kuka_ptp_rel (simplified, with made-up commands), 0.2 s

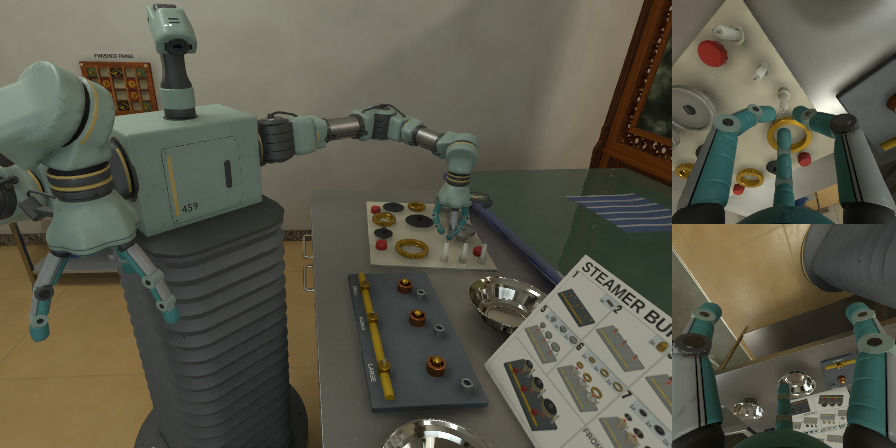R joints 107 56 -74 122 -120 141 107, 367 -264 317, 0 0 -100, 0 100 0, 142, tips 0 -82 147, 71 41 147, -71 41 147. L joints 98 90 -103 94 -122 102 -80, 352 593 110, 0 0 -100, 62 -79 0, 23, tips 0 20 147, 17 -10 147, -17 -10 147. Torso joints 352. Base. Camera 853 -349 641, -64 62 -45, 69 72 2

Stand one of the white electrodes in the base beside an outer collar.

L: PTP_REL {A1 -0.54, A2 -0.12, A3 -0.49, A4 -0.10, A5 0.60, A6 -1.37, A7 0.66}
L: GRIP(23.9)
